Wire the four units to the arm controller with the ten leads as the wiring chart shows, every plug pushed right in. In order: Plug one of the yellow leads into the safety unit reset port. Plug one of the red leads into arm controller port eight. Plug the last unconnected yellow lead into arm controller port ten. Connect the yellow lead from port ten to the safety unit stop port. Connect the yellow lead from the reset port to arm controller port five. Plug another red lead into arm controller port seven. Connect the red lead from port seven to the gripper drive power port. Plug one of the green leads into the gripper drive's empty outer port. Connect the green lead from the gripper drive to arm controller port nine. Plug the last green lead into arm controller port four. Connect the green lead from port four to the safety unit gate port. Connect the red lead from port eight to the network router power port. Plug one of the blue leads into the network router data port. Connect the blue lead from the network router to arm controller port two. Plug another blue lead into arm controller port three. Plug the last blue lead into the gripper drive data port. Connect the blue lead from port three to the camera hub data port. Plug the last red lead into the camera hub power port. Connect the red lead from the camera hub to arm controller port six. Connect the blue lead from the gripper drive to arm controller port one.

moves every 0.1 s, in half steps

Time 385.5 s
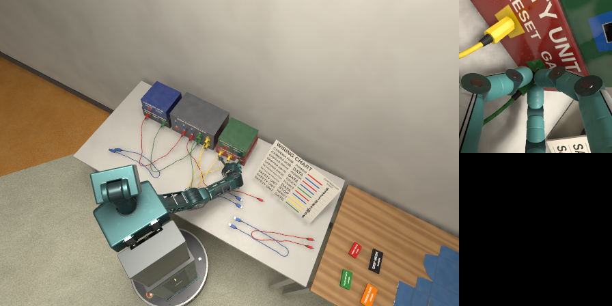C561 R539896449537558573590459486006t500487652i507504650m489507651e478838373

Rt500504499
Rt500503499
R500502502
hold
R502500504t500502499i501501500
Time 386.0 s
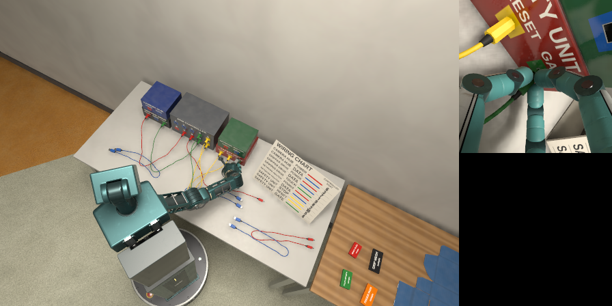C561 R539896449537558573590459486005t500488652i507504650m489507652e478838373

Rt500501499i502501501m502499499
R500502504t500501500m501499500
Ri502501501
Ri500500501
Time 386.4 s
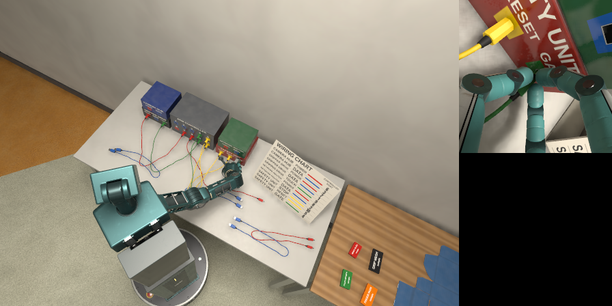C561 R539896450537558573590459486006t500488652i508505651m489506652e479838373

hold
R498500498t500499500i502501501m499500500
R498496496t500495500i505503500m497502500
R496498492504500498500t500493500i508505500m495503500
